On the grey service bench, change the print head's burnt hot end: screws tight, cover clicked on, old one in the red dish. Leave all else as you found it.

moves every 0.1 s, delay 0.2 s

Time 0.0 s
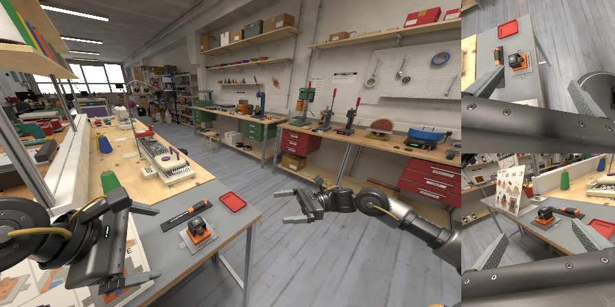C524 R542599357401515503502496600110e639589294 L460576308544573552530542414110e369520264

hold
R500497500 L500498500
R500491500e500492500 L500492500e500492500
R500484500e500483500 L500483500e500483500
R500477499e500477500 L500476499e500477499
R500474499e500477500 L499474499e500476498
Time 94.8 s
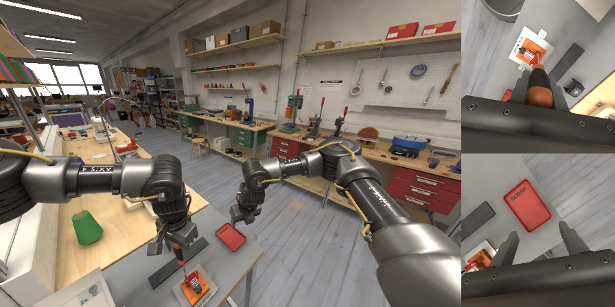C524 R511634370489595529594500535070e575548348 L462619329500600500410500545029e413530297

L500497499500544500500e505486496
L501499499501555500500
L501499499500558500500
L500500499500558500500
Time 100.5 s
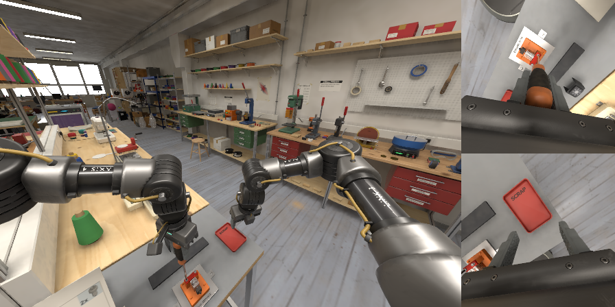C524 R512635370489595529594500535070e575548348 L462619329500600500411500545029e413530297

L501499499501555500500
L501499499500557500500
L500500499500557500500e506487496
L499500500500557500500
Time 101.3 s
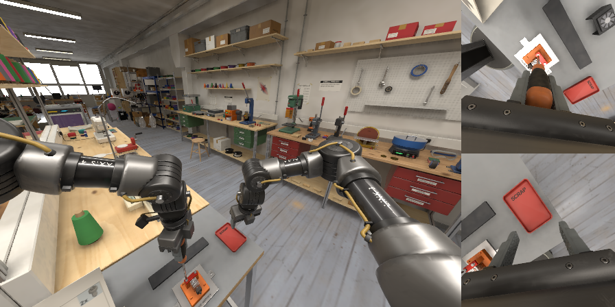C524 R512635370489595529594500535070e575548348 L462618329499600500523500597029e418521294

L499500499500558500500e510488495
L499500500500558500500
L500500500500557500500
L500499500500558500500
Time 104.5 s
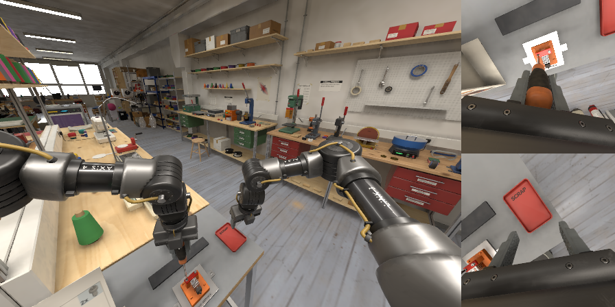C524 R512635370489595529594500535070e576548348 L462619329500600500598500519029e414528296

L500502500500442500500e501500500
L500502500500442500500e501500500
L500502500499441500500
L500502500499441500500e501499500
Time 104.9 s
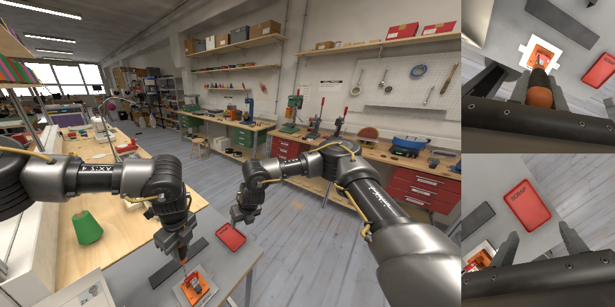C524 R512635370489595529594500535070e575548348 L462619329500600500544500590029e414529297

L499502500500442500500
L499502500500442500500e501500500
L499502500500442500500e501502501
L499502500499446500500
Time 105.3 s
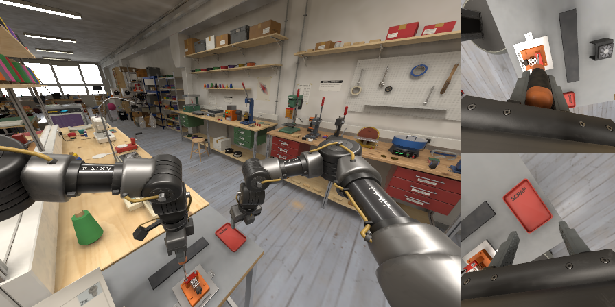C524 R512635370489595529594500535070e575548348 L462619329500600500463500593029e414529297

L500502500499465500500
hold
L500502499500497500500
hold
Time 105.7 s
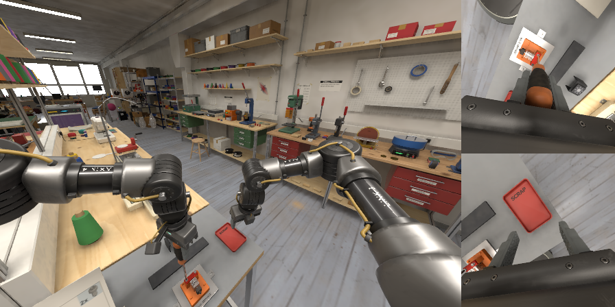C524 R512635370489595529594500535070e575548348 L462619329500600500412500547029e413531297

hold
hold
L500498500e503493498
L500495500499504500500e504489497
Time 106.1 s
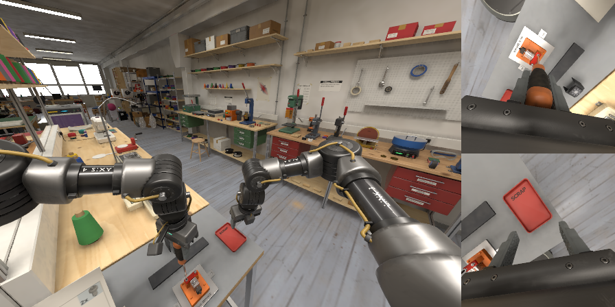C524 R512635370489595529594500535070e575548348 L462619329500600501410500544029e413531297

L500494499500523500500e505486496
L500496499500544500500e505486496
L500499499500555500500e506487496
L500499499500557500500
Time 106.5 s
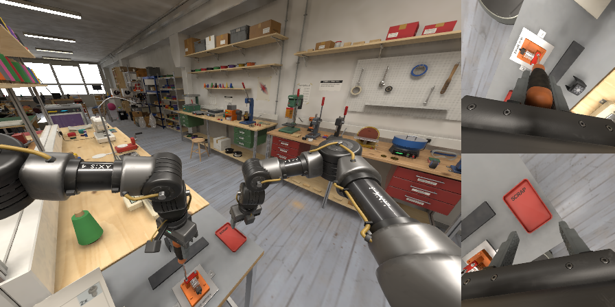C524 R512635370489595528594500535070e576548347 L462618329500600500417500555029e414527296

L500500500500557500500
L500500500500557500500
L500500499500558500500e508487496
L500499499500557500500
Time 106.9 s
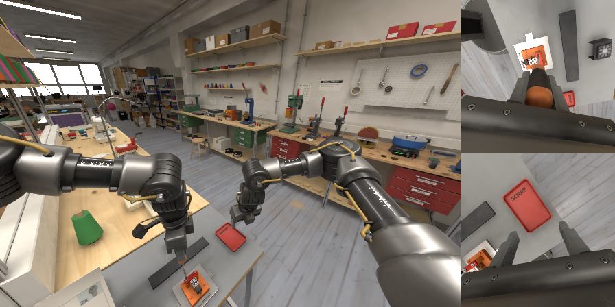C524 R512635370489595529594500535070e575548348 L462618329500600500482500598029e416523295

L500499499500557500500
L500499499500557500500e508488495
L499500500500558499500
L499500500500558499500e510487494
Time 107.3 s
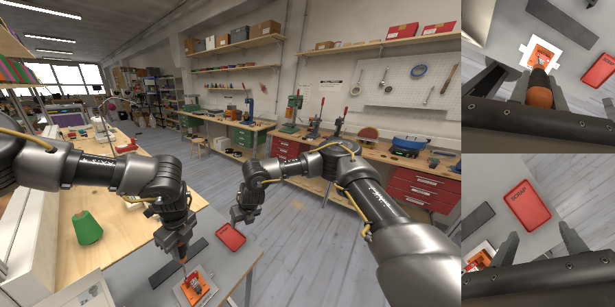C524 R512635370489595529594500535070e575548348 L462618329499600500561501579029e420518293

L499500500500558500500
L499499499500558500500e507492496
L500499499500558500500e499499500
L499500500500558500500e498501501
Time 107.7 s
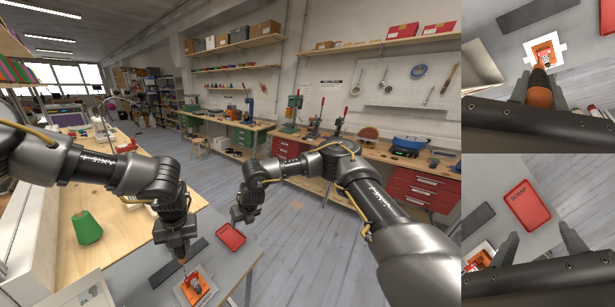C524 R512635370489595529594500535070e576548347 L462618329500600500600500509029e424513291

L499500500500558500500e498502501
L499500500500558500500
L500500500500558499500e500500500
L501499500500558500500e500500500
